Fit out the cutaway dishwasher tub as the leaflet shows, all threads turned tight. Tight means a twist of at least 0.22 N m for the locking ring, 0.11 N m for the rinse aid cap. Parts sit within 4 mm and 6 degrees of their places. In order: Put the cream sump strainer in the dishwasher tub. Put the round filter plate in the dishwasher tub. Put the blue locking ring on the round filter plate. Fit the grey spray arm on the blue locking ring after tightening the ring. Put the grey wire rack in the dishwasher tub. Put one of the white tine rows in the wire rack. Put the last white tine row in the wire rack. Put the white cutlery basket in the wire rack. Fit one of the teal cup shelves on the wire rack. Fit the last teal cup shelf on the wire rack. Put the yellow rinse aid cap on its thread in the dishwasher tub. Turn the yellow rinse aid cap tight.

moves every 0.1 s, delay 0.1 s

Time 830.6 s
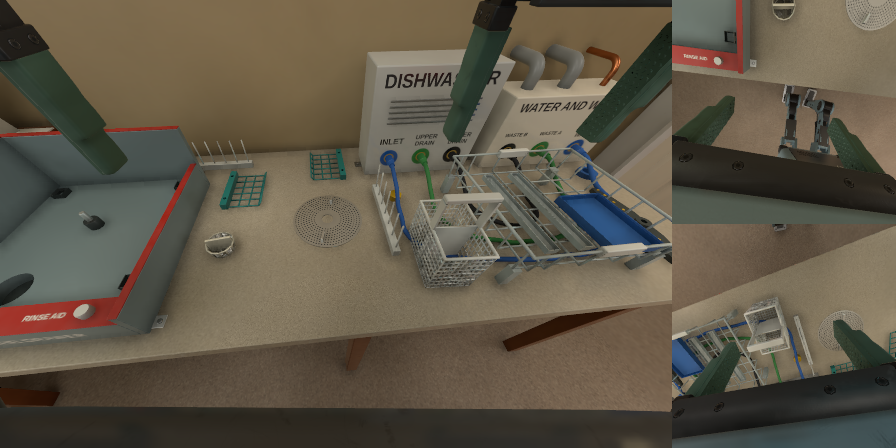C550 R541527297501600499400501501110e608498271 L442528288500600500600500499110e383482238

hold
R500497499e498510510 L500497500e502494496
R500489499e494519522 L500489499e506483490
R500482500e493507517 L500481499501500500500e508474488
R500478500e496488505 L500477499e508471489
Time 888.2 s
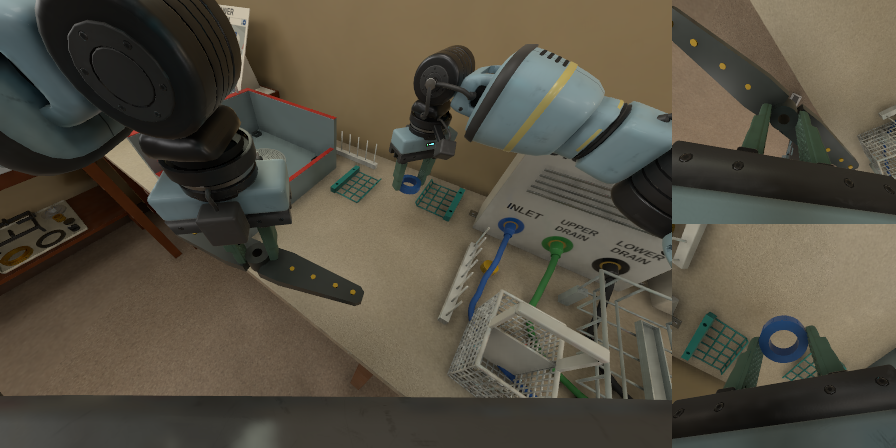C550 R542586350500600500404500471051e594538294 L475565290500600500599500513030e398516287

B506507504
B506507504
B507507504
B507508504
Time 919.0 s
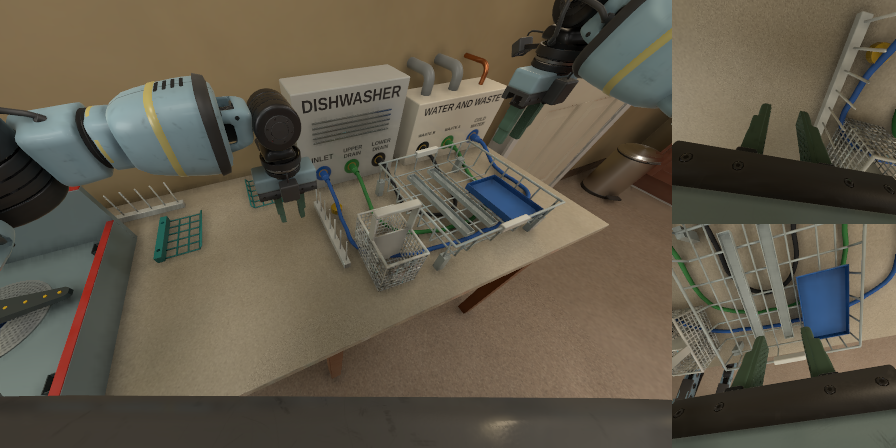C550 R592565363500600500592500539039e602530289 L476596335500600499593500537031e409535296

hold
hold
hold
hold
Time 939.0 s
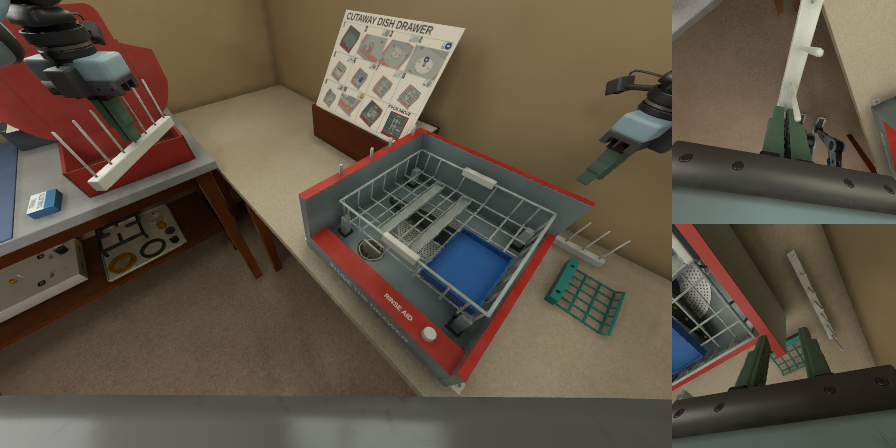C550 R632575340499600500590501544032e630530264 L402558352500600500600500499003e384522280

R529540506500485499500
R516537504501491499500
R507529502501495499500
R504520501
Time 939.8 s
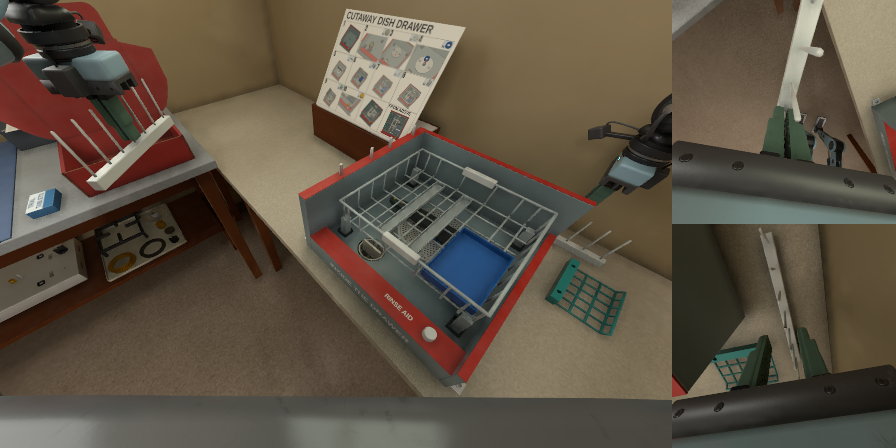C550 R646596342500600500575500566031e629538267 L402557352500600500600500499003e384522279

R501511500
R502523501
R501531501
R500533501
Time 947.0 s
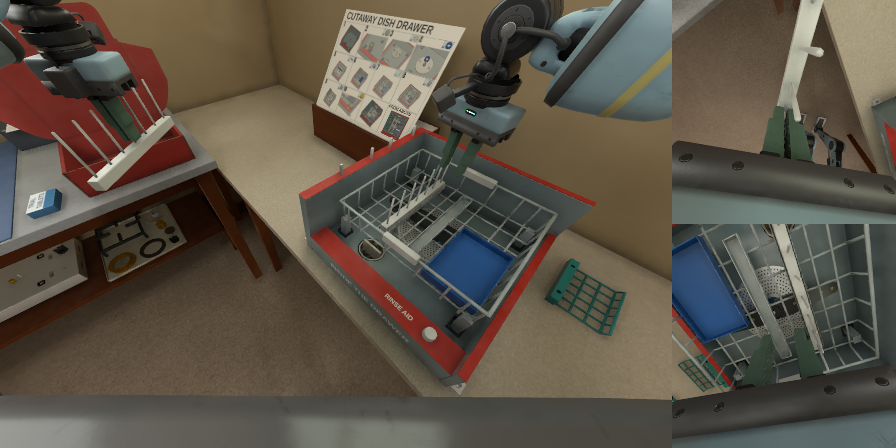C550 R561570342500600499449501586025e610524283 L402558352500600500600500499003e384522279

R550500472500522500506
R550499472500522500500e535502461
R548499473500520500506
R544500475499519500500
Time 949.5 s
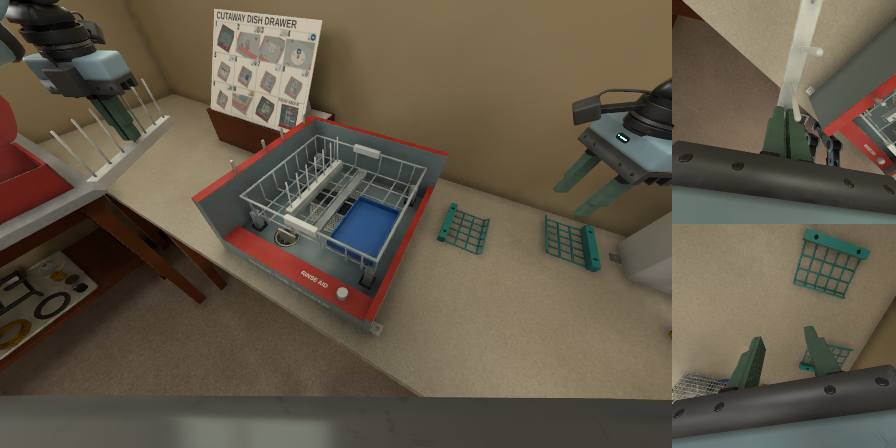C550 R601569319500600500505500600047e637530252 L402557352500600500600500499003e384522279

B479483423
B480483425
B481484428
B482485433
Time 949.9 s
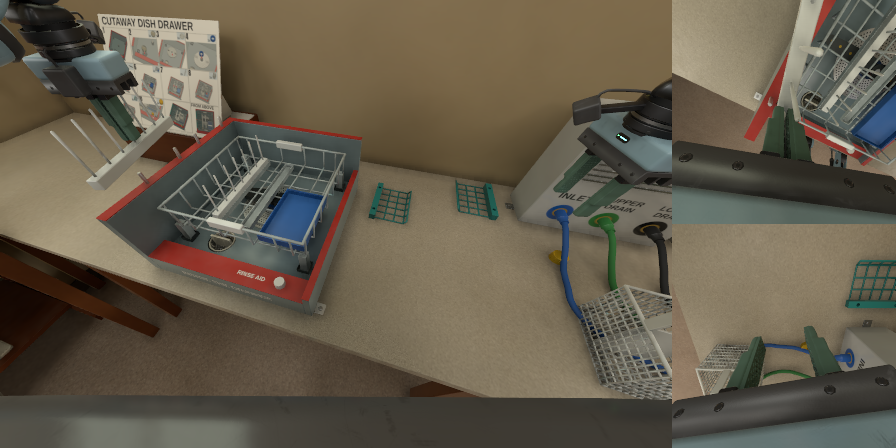C550 R601569319500600500505500600047e637530252 L402557352500600500600500499003e384522279

B484486440
B486488447
B488490456
B491492465
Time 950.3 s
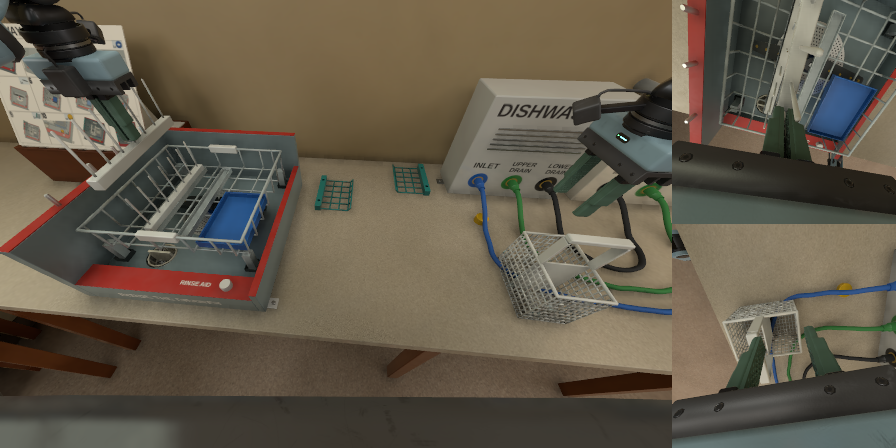C550 R601569319500600500505500600047e637530253 L402557352500600500600500499003e384522280

B494494475
B497497486
hold
hold
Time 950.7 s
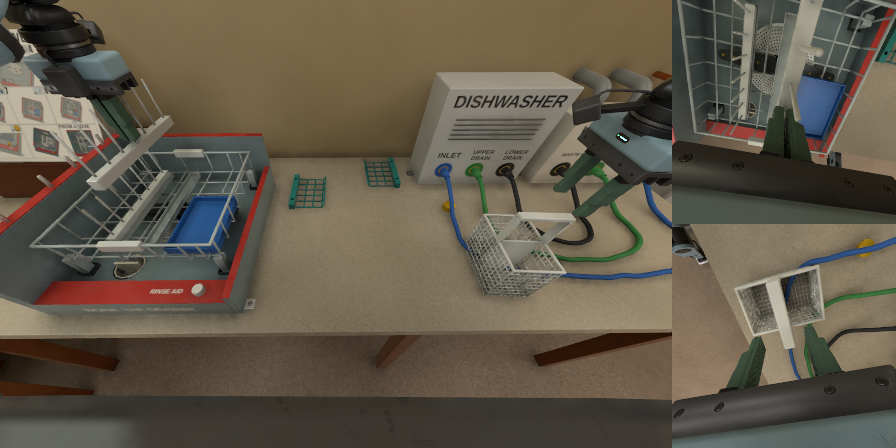C550 R601569319500600500505500600047e637530253 L402557352499600500600501499003e384522280

hold
hold
hold
L499512499
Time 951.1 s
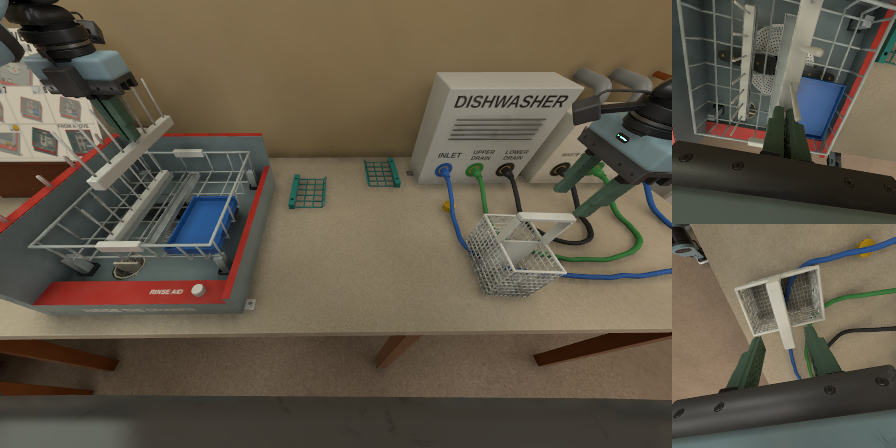C550 R601569319500600500505500600047e637530252 L402557352500600500600500499003e384522279

L497527499
L495542499500499500500
L495549499
L496546498500499499500e490518495
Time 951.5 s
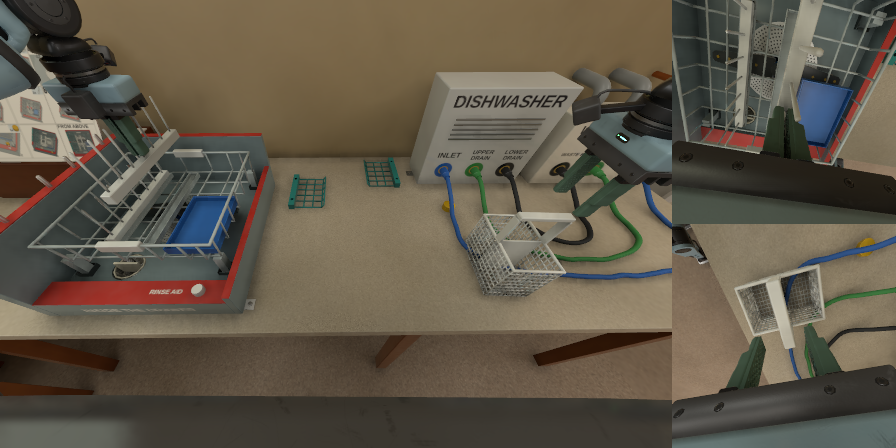C550 R601569319500600500505500600047e637530253 L401568351500600500600500500003e381527278

L497539499e494513497
L498530499
L499523499
L499512500
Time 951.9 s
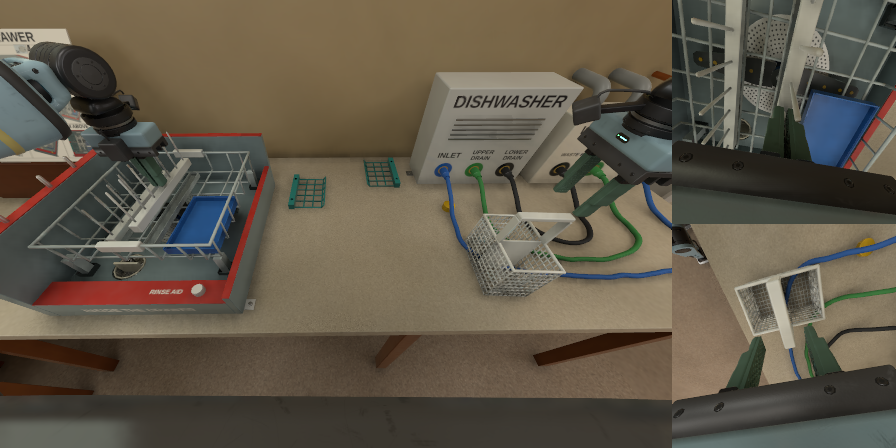C550 R601569319500600500505500600047e637530253 L400586351500600500600500501003e378534277

hold
hold
hold
L500504500500499500500
L499509499499498500500
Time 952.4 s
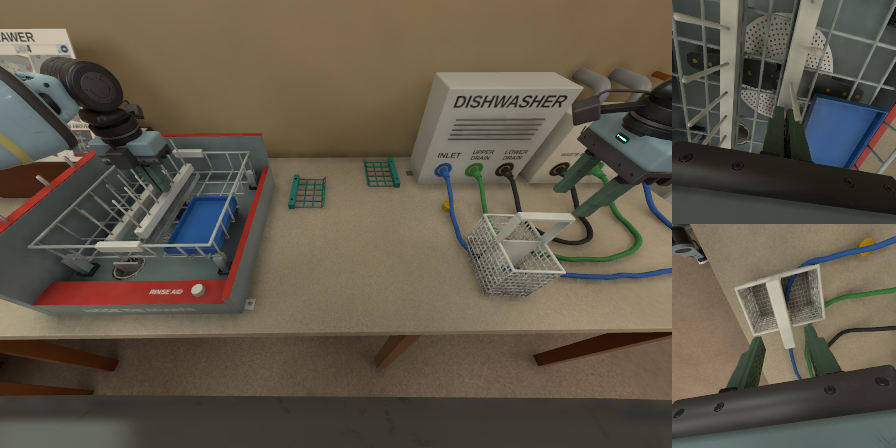C550 R601569319500600500505500600047e637530253 L400589351500600500600500501003e378536277

L499510499
L500507500
L500507500
L500507500
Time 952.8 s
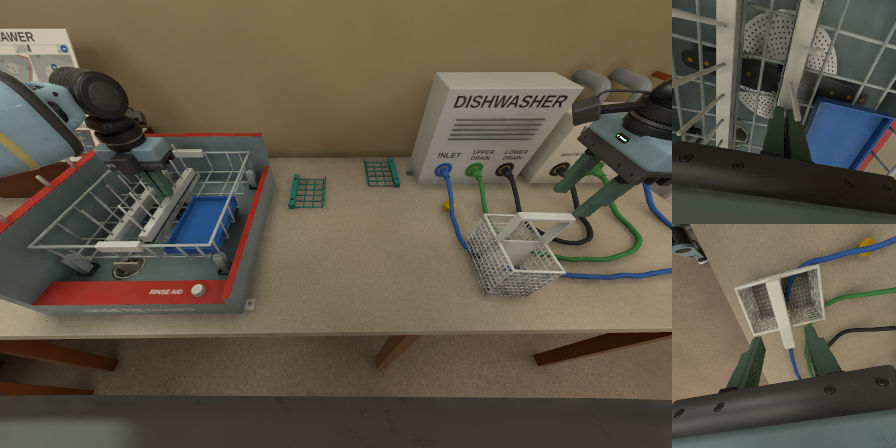C550 R601569319500600500505500600047e637530253 L400593350500600499600500502003e378537277

L500505500
hold
hold
hold
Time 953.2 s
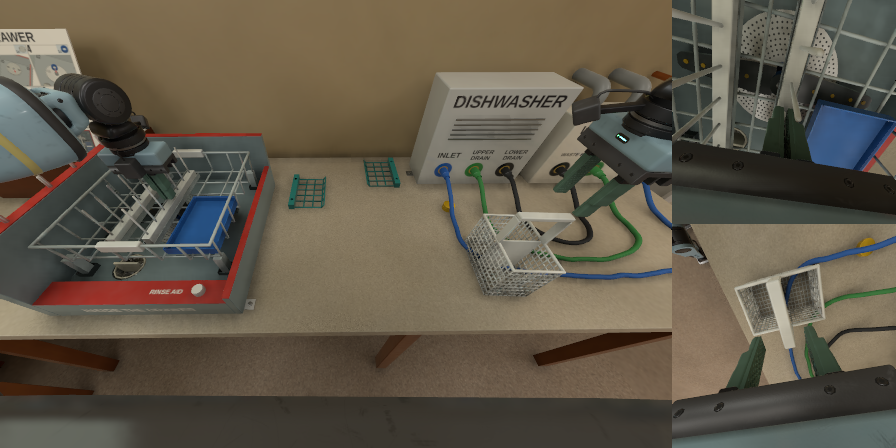C550 R601569319500600500505500600047e637530253 L400595351501600500600499502003e378538277

L500501499499500500513
hold
hold
hold
R497497500 L500493500
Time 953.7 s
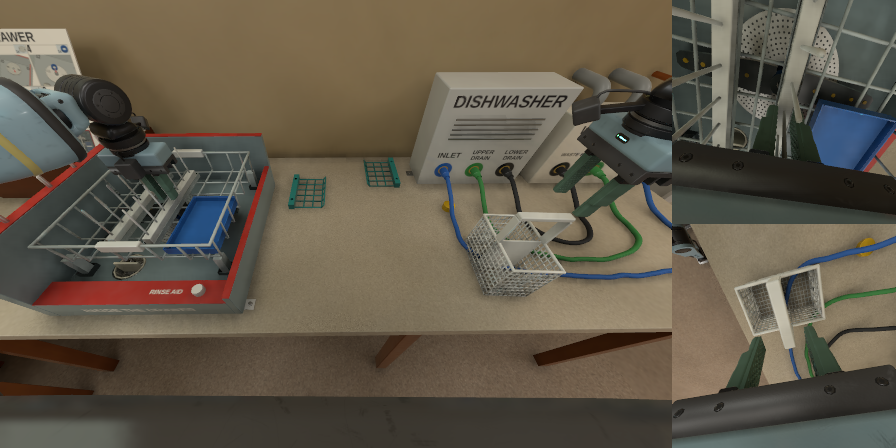C550 R601569319500600500505500600047e637530253 L399595350501600500600499502016e378538277

R492492501500499500500 L500481500
R490494501 L500467500
R492504500 L501456500e503479501
R495509500 L501453500
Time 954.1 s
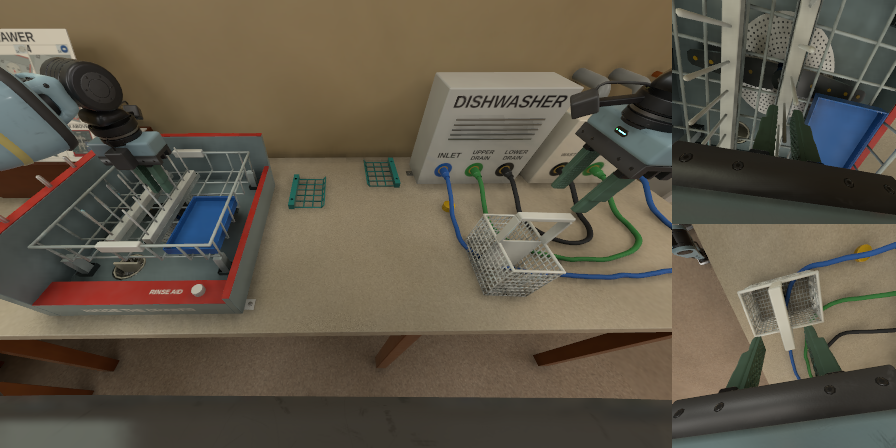C550 R598567319500600500504500600047e636529254 L399587350501600500600499502016e378536277

L500458500
L500466500
L500470500
L500473500
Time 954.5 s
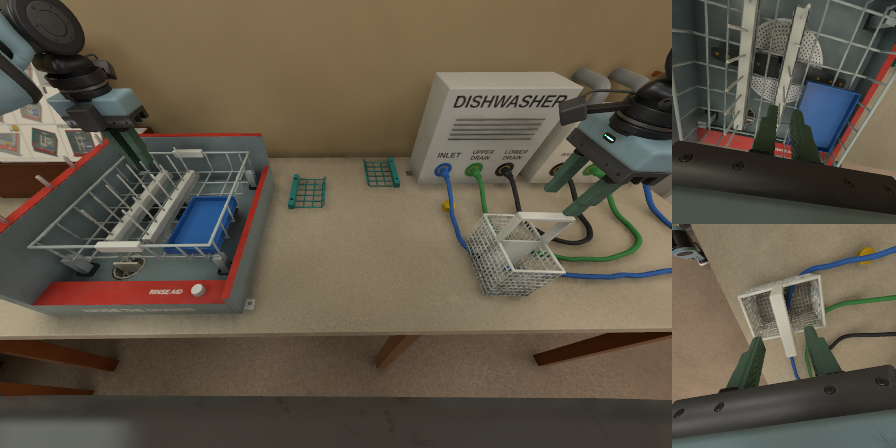C550 R597569319500600500504500600047e636529255 L400569350501600500600499502016e380528277

L500474500
L500475500
L500478500
L500484500
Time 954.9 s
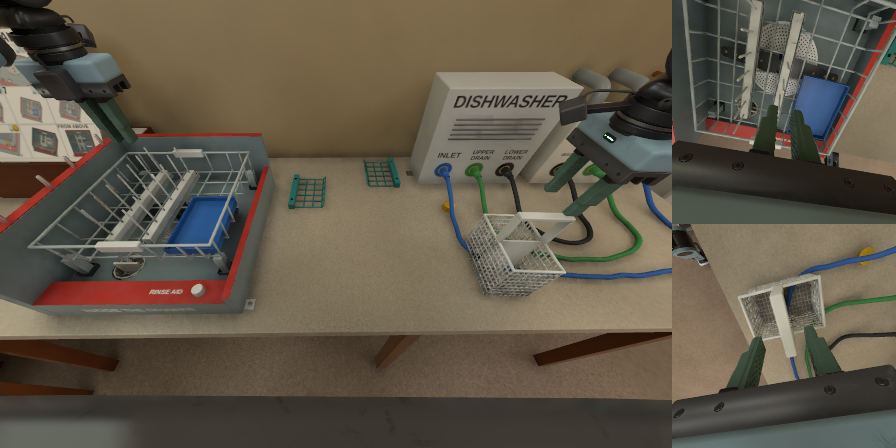C550 R597569319500600500504500600047e636529254 L400557350501600499600499502016e383523278

hold
L500498500
L500500500
hold
R502505499
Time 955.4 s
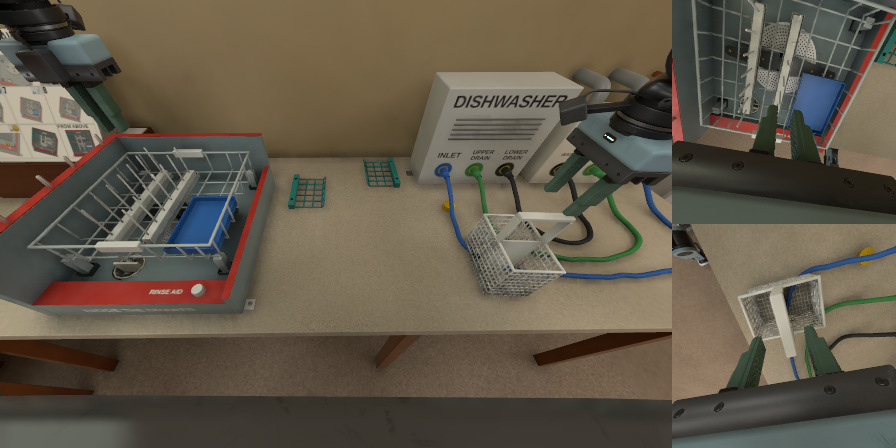C550 R597569319500600500504500600047e636529254 L400553350501600499600499502016e384521279

R504514499
R504522499500499500500
R503525499
R502523500
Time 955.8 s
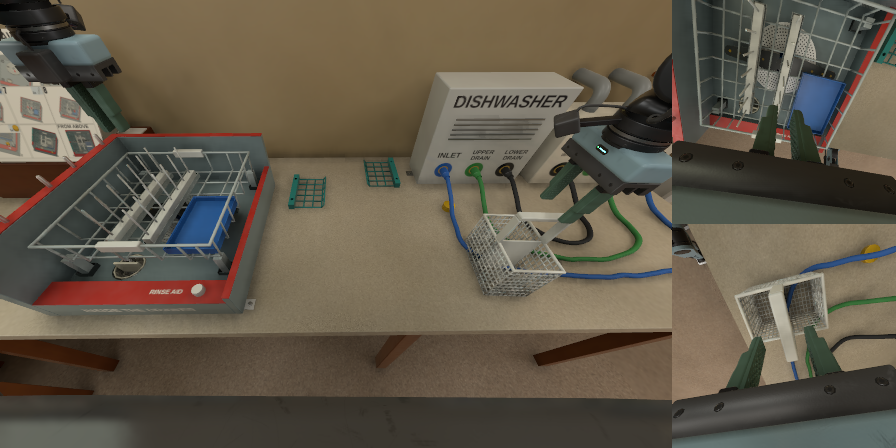C550 R598575319500600500504500600047e637531253 L400553350501600499600500502016e384521279

R501518500
R500512500
hold
hold
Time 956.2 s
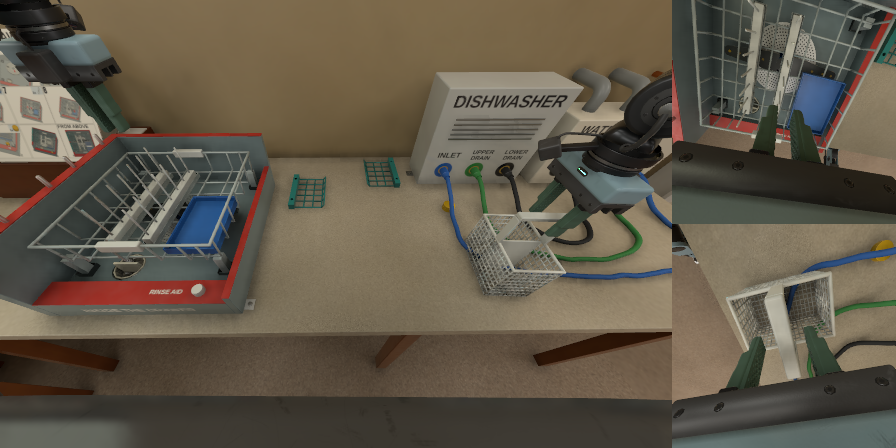C550 R599583319500600500504500600047e638534253 L400553350501600499600500502016e384521279

hold
hold
R500500500500500500462
hold
hold
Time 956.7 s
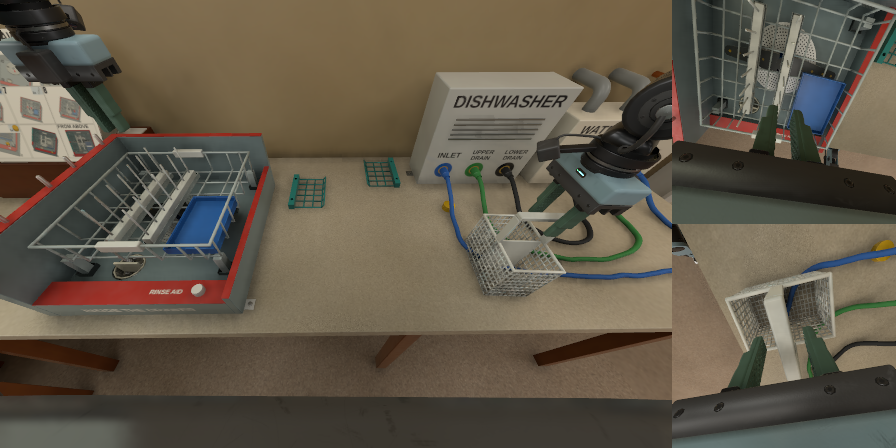C550 R599583319500600500504500600044e638534253 L400553350501600499600500502016e384521279

hold
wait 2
R500498500
R500490500500501500500
R498479500500502500500
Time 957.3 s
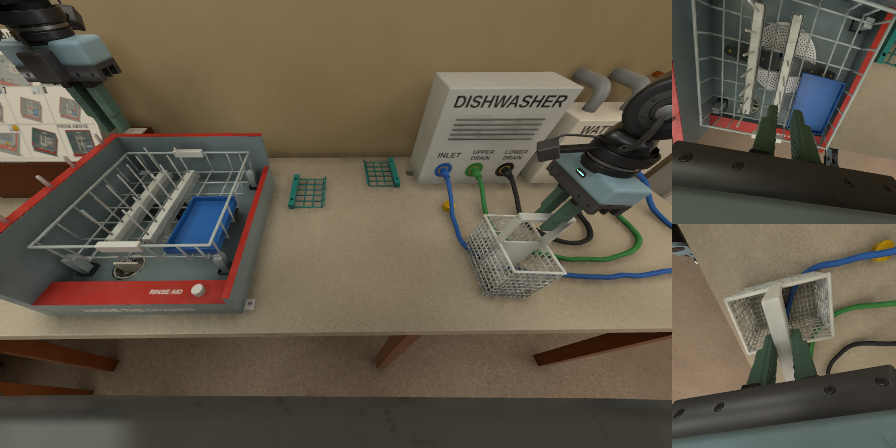C550 R599583319500600500504500600017e638534253 L400553350501600499600500502016e384521279

R492468500500506500500e495487506
R485460500500512500500e492482510
R476457500500519500500e489479513
R469458500500524500500
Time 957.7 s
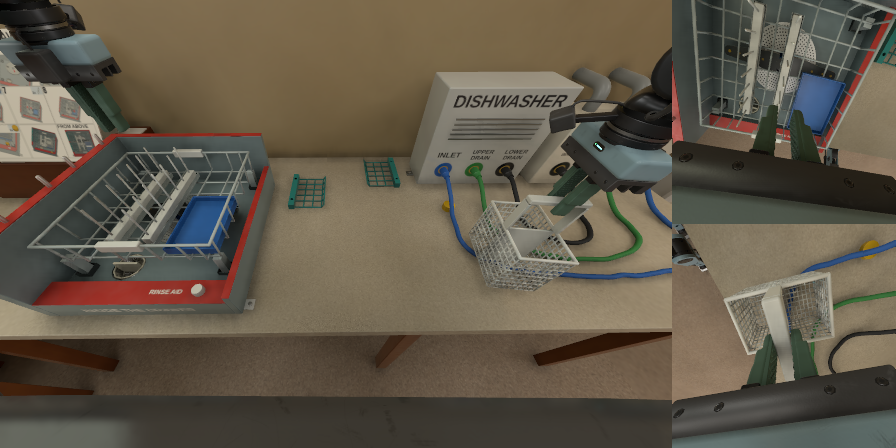C550 R595570319500600500514500599017e636529255 L400553350500600499600500502016e384521279

R469463500500525500500
R472468500500523500500
R479476500500517501500
R486484500500512501500
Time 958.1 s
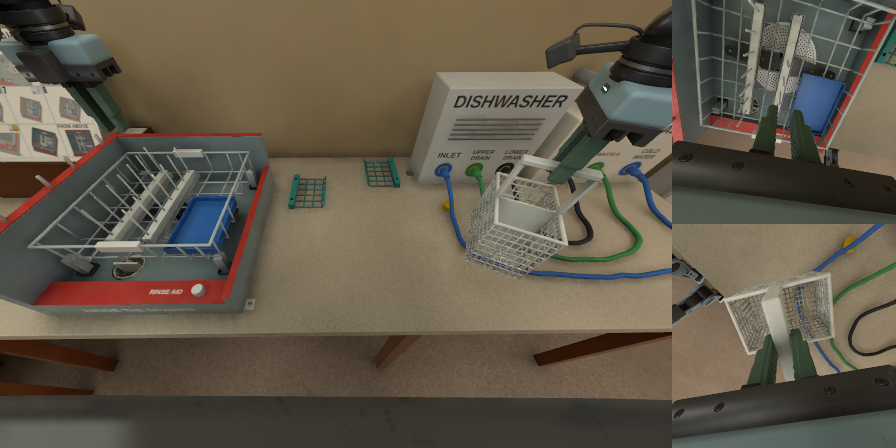C550 R582554319501600500548500588017e629520262 L400553350500600499600500502016e384521279

R493492500500506500500
hold
hold
hold
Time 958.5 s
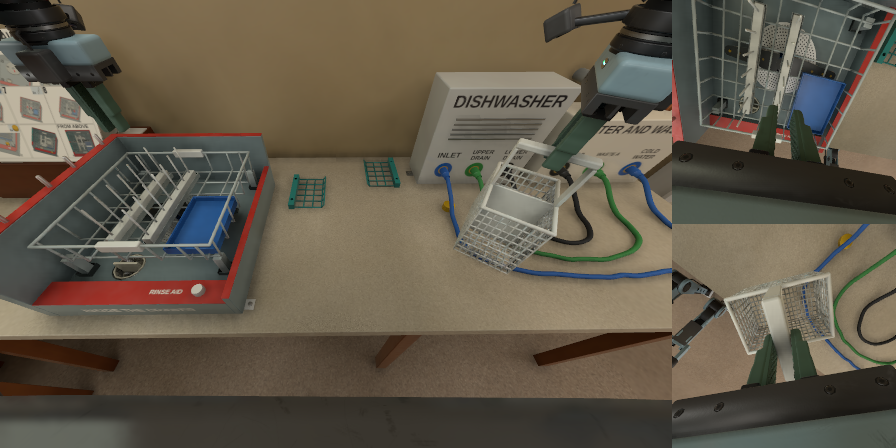C550 R578549319500600500557500582017e627518264 L400553350500600499600500502016e384521279

B501501503
B503501512
B505502525
B507504538
B510506549
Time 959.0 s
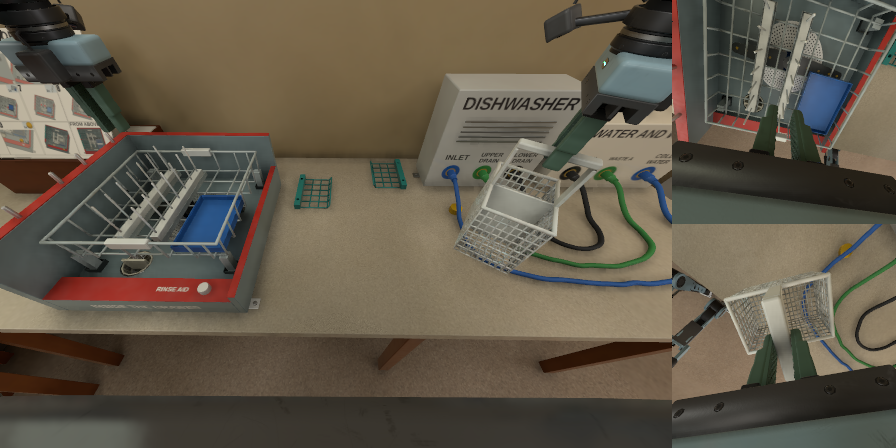C550 R578550319500600500557500582017e627518264 L400552350500600499600500502016e384521279

B512507558
B513507565
B514508570
B515508574
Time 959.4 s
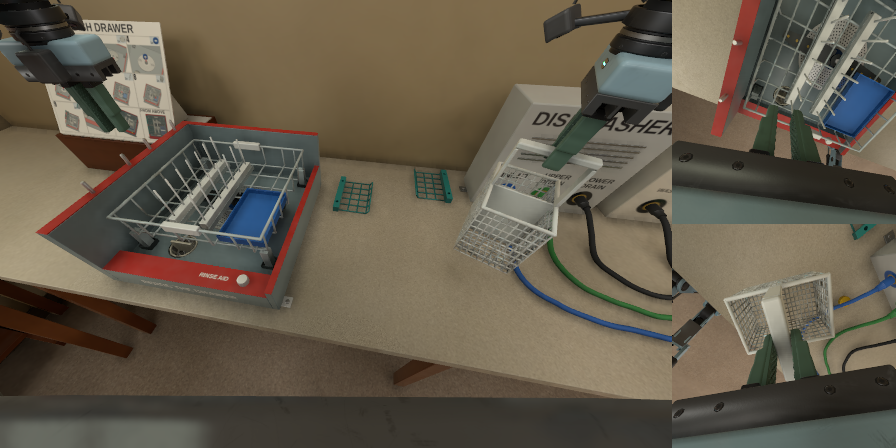C550 R579550319500600500557500582017e627518264 L400553350500600499600500502016e384521279

B515509574
B514508572
B513508567
B512507561
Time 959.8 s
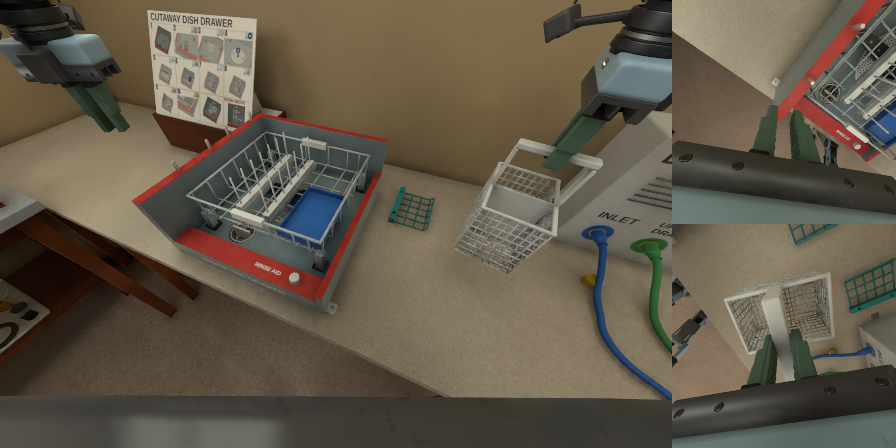C550 R579550319500600500557500582017e627518264 L400553350501600499600499502016e384521279

B510506553
B508505543
B506503531
B504501518
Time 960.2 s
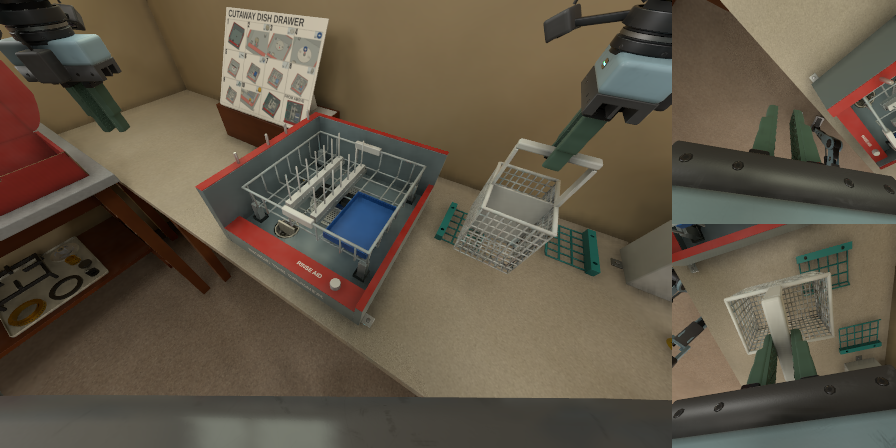C550 R579550319500600500557500582017e627518264 L400553350501600499600499502016e384521279

hold
hold
hold
hold
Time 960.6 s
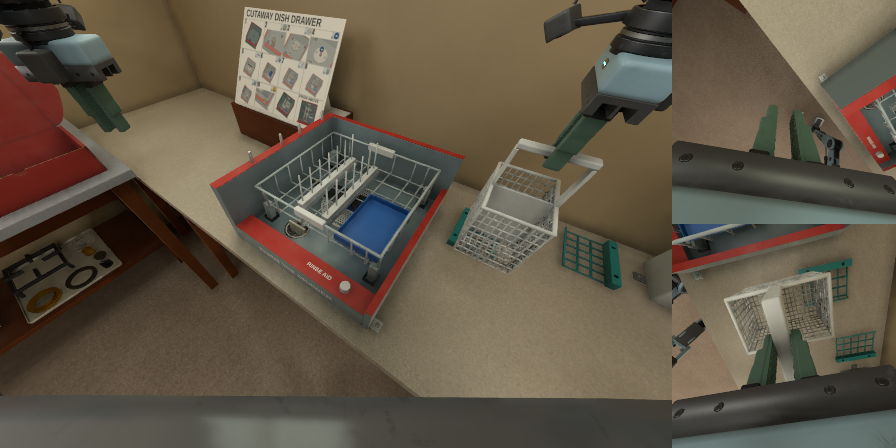C550 R579550319500600500557500582017e627518264 L400553350501600499600499502016e384521279

hold
hold
hold
R491494502
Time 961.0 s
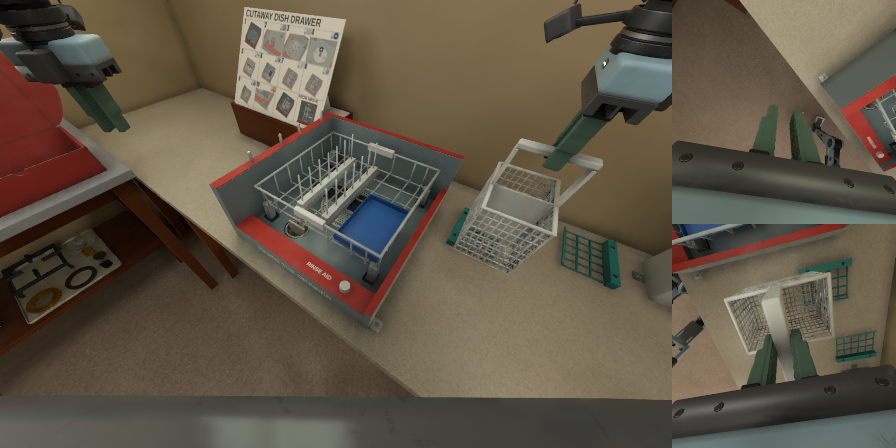C550 R579550319500600500557500582017e627518264 L400553350500600499600500502016e384521279

R480488505
R468482508
R459479510
R453479512501500500500
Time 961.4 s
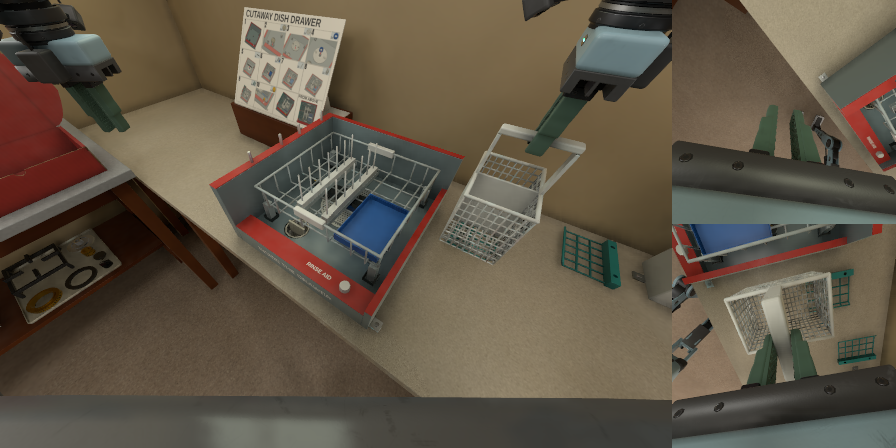C550 R571545321500600500557500582017e621514269 L400552350500600499600500502016e384521279

R449481513501501501500e462481522
R447486513e458481521
R446492513
R446497514501500500500
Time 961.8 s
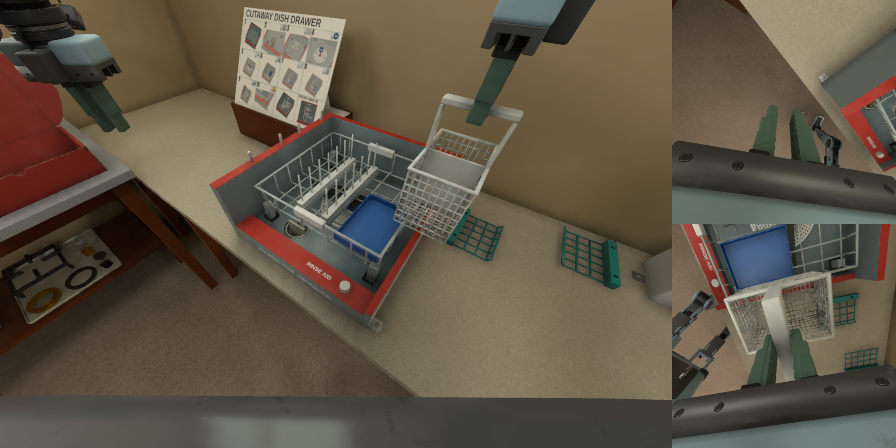C550 R546537328500600500558500581017e604506279 L400553350500600499600500502016e384521279

R447501514
R457507511
R468514508501501500500
R480519505
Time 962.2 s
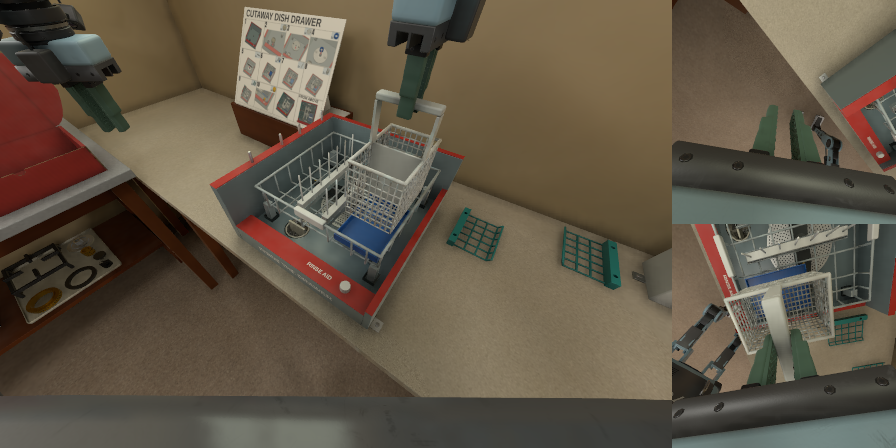C550 R525539333500600501558499581017e586504287 L400553350501600499600499502016e384521279

R489521503
R496521501
R499517500
R500510500
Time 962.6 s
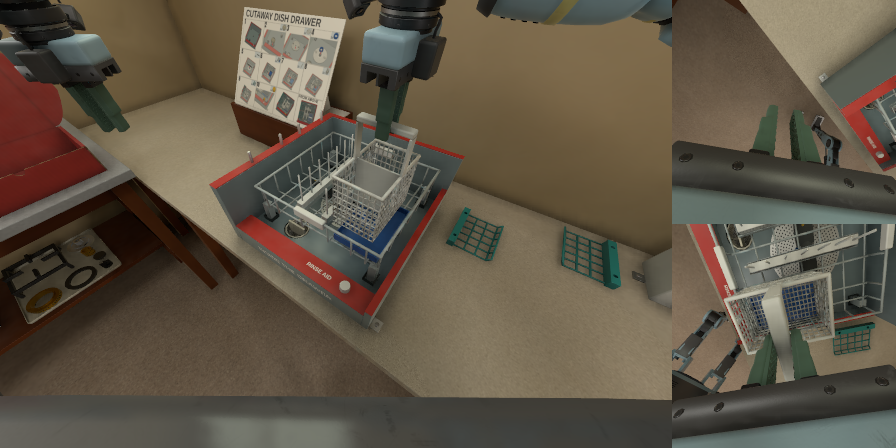C550 R520548334500600502559499581017e582508290 L400553350500600499600500502016e384521279

hold
hold
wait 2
R504504497500500501500
R508508495
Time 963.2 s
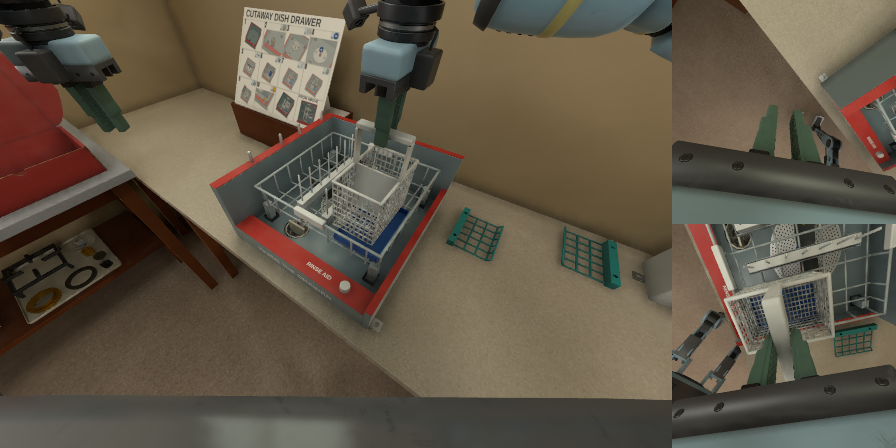C550 R520549334500600502559499581017e583509291 L400553350501600499600500502016e384521279

R507509496
R503508498
R500508499e501500500
R499508500
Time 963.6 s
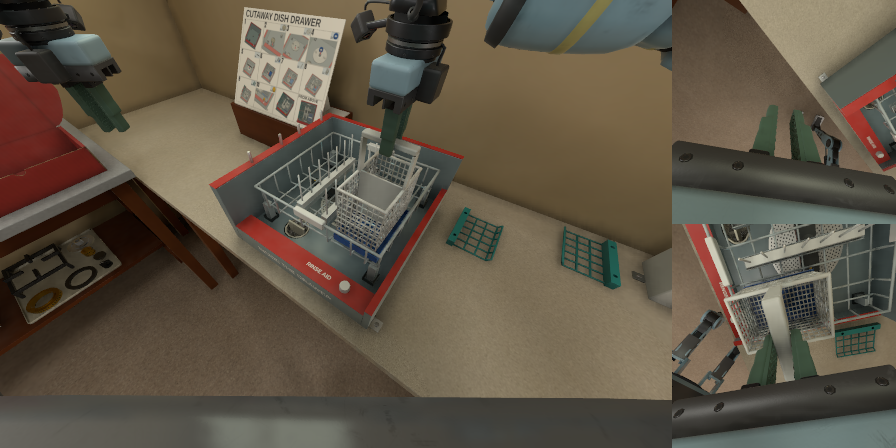C550 R523553333499600502559499581017e587511290 L400552350500600499600500502016e384521279

R499509500
R500511500
R500511500
hold
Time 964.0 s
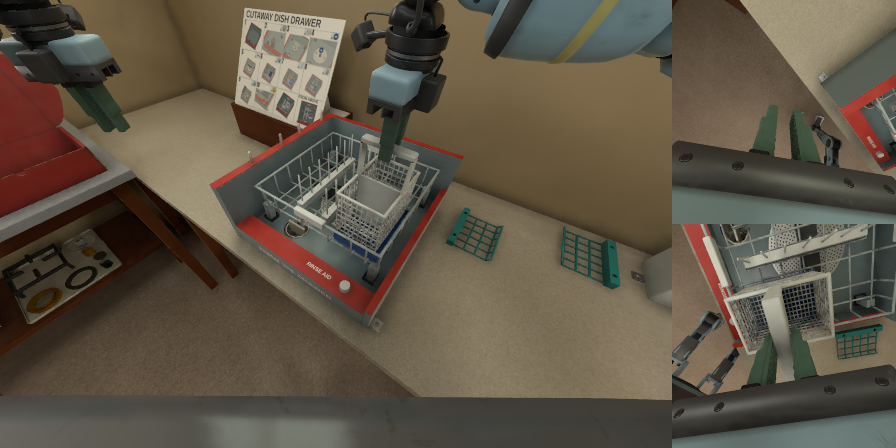C550 R523555333498600502559499581017e588512291 L400552351501600500600500502016e384521279

R499511501
hold
R499510501
R499505501499500499500
R500500501499500500500
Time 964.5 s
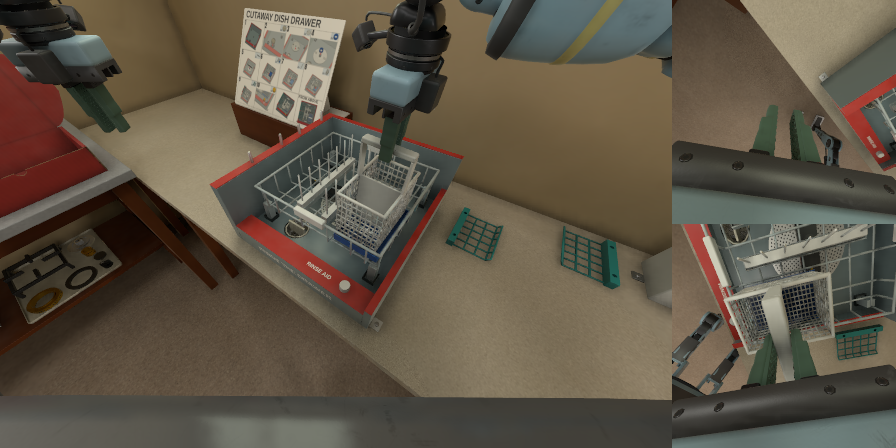C550 R523555333498600503559499581017e588512291 L400553351500600500600500502016e384521279

R500495500
R500490499500500501500
R500491499
hold
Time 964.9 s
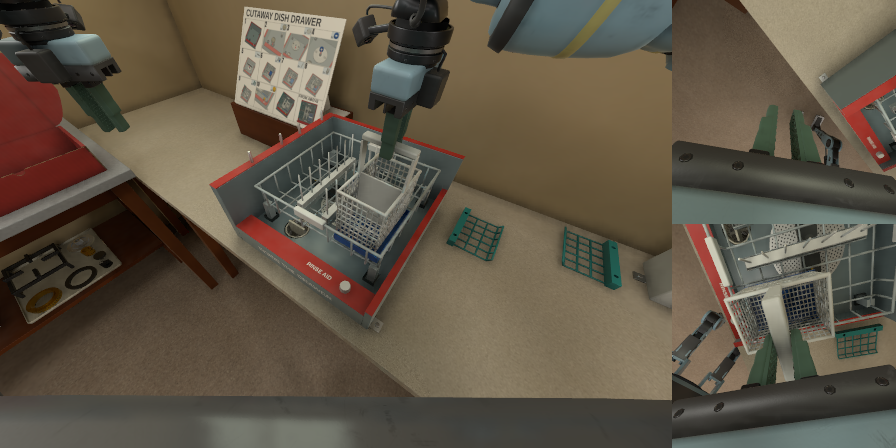C550 R523554332498600502559500581017e588511290 L400553350501600499600499502016e384521279

hold
hold
R500503501500500499500
R501506501500500498500
R500507501
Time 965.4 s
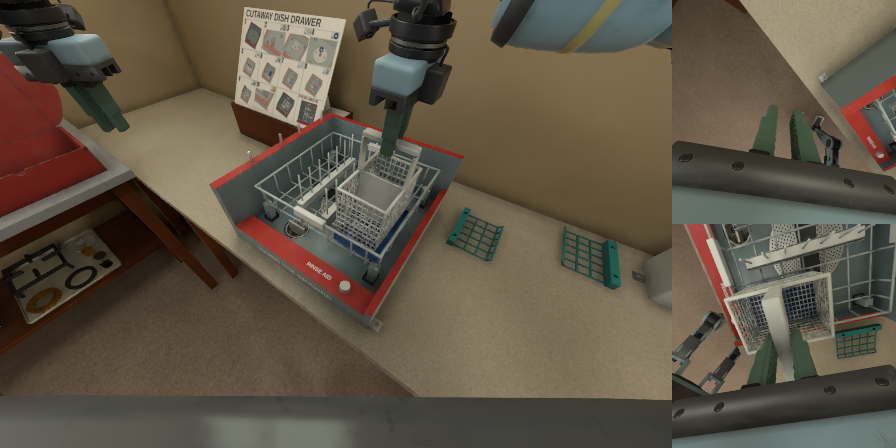C550 R523553333498600502559499581017e588511290 L400552350500600499600500502016e384521279

R500507500
R500509500
R500511500
R500511500499499499500
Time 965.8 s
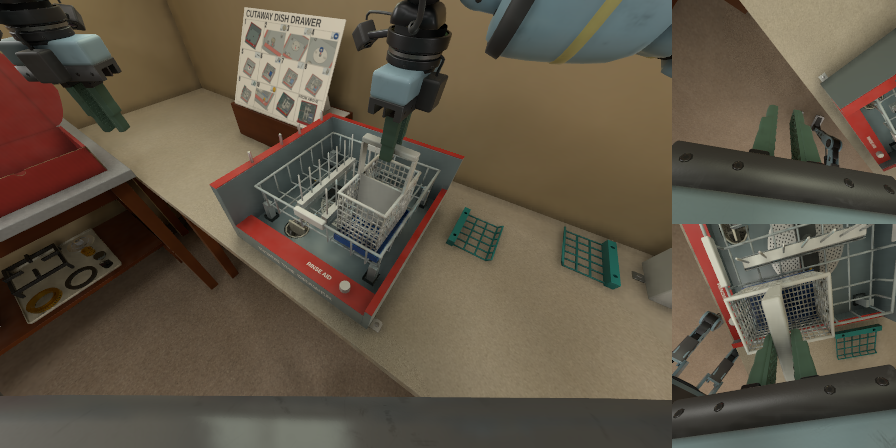C550 R523555333498600503559499581017e588512290 L400552350501600499600500502016e384521279

R499511501
hold
hold
R499506500499500499500
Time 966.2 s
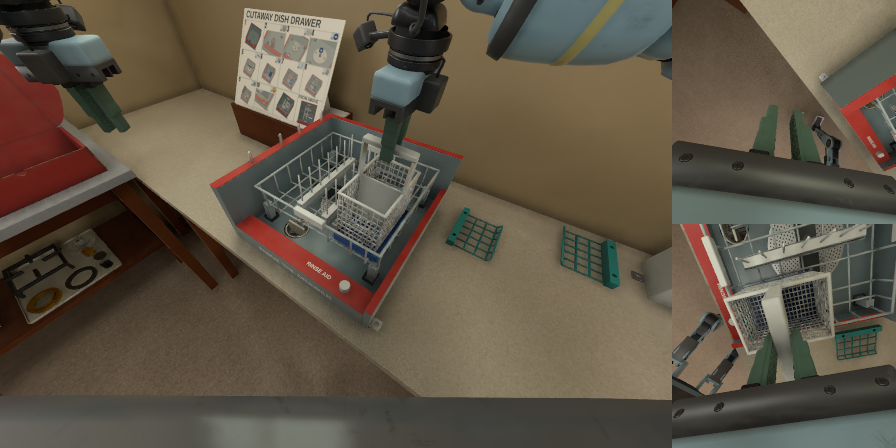C550 R523555333498600503559499581017e588512291 L400553351500600500600500502016e384521279

R500500500
R500495500500500500500
R501491500
R501491500
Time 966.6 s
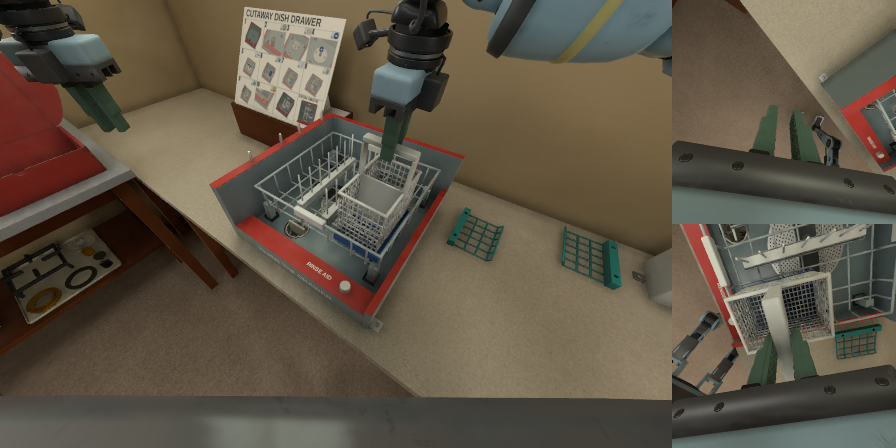C550 R523554333498600503559499581017e588512290 L400553350501600499600499502016e384521279

hold
hold
hold
R499503499500500499500
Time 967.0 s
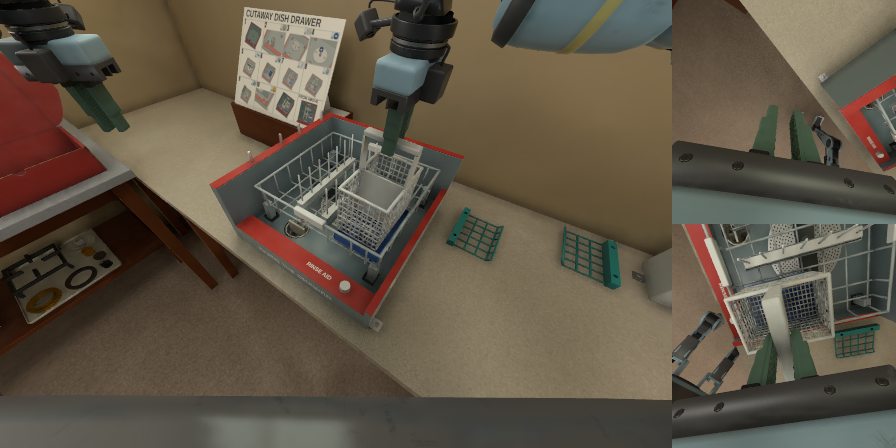C550 R523552333498600503559499581017e588511290 L400552350501600499600499502016e384521279

R498506499499500498500
R498508500
R499508500
R500508500
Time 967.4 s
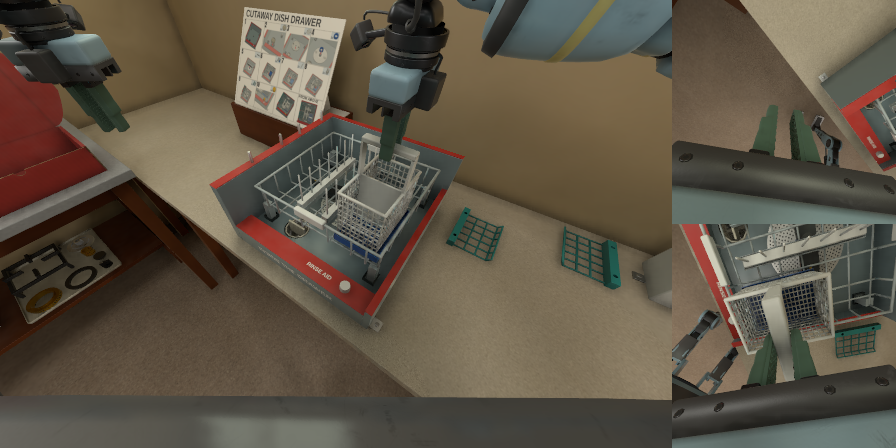C550 R523555333500600502559499581017e587512291 L400552350501600499600500502016e384521279

R500508500
R500506500
hold
hold
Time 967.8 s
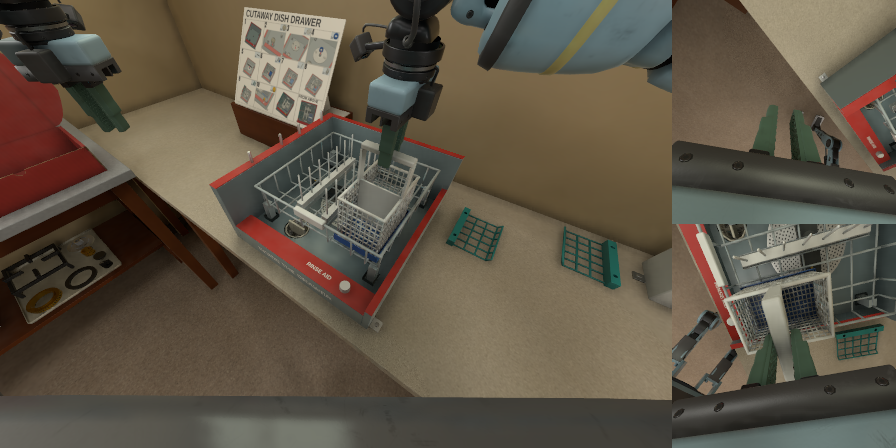C550 R523558333500600502559499581017e587513291 L400552350501600499600500502016e384521279

R500501500500499500513
hold
R500501500
hold
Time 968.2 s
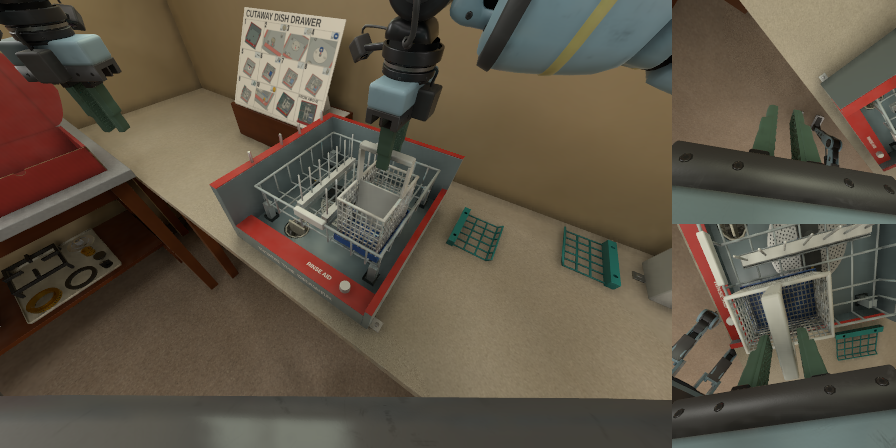C550 R523558333500600502558499582030e587513291 L400553350501600499600500502016e384521279

R500498500
R500488500
R502477500500501500500e498487495
R513472499500505500500e506485491
R527473497500509500500e517488488
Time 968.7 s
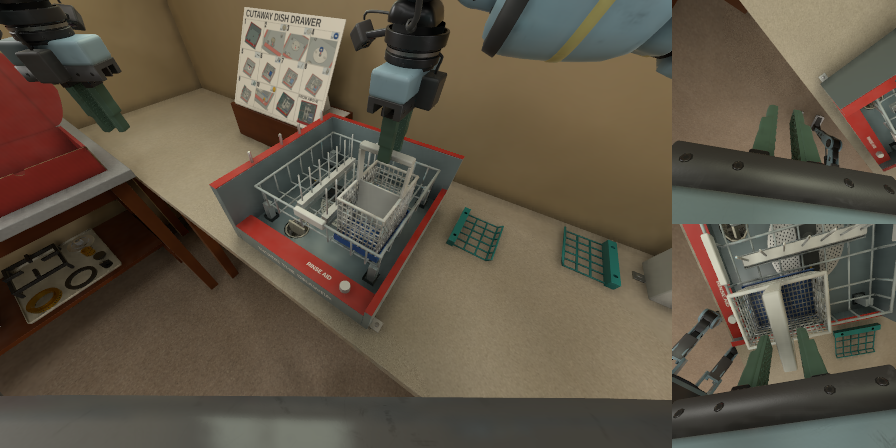C550 R523553333500600502558499581030e587511290 L400553350501600499600500502016e384521279

R544484497500513500500e532495484
R556496496500516500503e542502481
R561505496499518500500e545507478
R561508496499519500500
